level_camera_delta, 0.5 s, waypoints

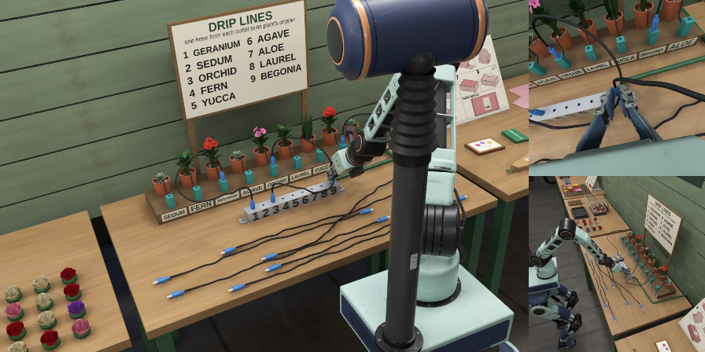R 147 904 1478, -28 70 65, 91 -2 42, 12. Base. Camera 984, -4 52 85, 100 8 0

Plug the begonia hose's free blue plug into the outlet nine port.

R499507500500500500488
